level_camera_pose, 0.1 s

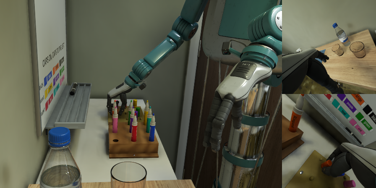R -84 431 1078, 0 100 0, -100 0 -5, 9, tips 15 30 124, 15 65 125, 6 43 74. L 174 210 457, 0 100 0, 67 0 75, 96, tips 15 12 123, 21 -106 124, 4 -106 125. Base. Camera 466, 2 30 95, 100 -6 0
R479608520500600500400500495009t500500500i500500500m500500500 L543553364500600500567500575096t500500500i500500500m500500500 B500500500

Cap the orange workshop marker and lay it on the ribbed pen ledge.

R479608520500600500400500495003t500505500i501495500
